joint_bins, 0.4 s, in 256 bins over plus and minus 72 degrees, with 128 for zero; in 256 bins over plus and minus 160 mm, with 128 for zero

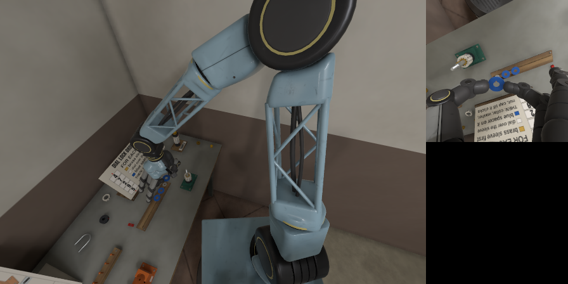R joints -9 25 51 126 -29 42 -55, 367 398 161, 0 1 -100, -69 72 1, 25, tips 0 -27 158, 30 108 169, 0 22 160, -30 109 169. Torso joints 453. Base. Camera 17 200 820, 64 -3 -76, -4 -100 0

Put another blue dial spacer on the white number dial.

138 122 120 131 136 124 83 17 128 128 128 128 128 128 128 128 129 128 127 129 127 128 128 128
